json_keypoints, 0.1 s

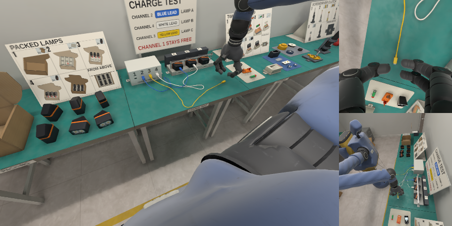R 494 -700 68, 1 -12 -99, 99 11 -1, 22, tips 0 -23 158, 15 22 160, -15 22 160. Base. Camera 117 -51 518, 53 -35 -77, -56 -83 0
{"arm": {"points": [493.7, -685.8, 187.4, 473.4, -702.4, 68.4, 515.2, -697.8, 68.1], "thumb": [0.0, -23.0, 158.4], "index": [15.2, 21.5, 160.1], "middle": [-15.2, 21.7, 160.0]}, "base": [0.0, 0.0, 0.000]}

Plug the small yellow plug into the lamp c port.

{"arm": {"points": [493.0, -684.2, 161.8, 474.7, -700.8, 42.7, 513.5, -697.2, 42.6], "thumb": [0.0, -22.0, 158.5], "index": [15.2, 20.5, 160.1], "middle": [-15.2, 20.7, 160.0]}}
